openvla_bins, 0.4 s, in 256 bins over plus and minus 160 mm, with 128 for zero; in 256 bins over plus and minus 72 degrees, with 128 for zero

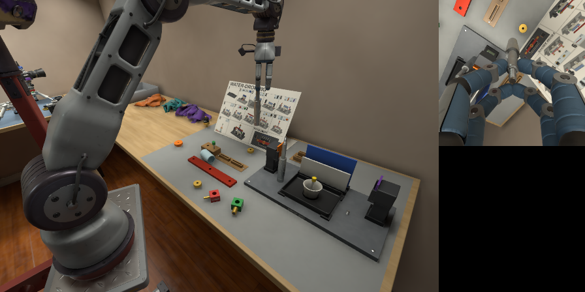R 162 -223 743, 6 85 52, 17 -52 83, 8, tips 18 -11 146, 18 13 146, -18 5 145, -18 -4 145. Base. Camera 1291, -6 -85 -52

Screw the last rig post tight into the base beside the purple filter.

190 159 69 125 91 104 0 128 128 128 128 128 128 128 128 128 128 128 128 128 128 128
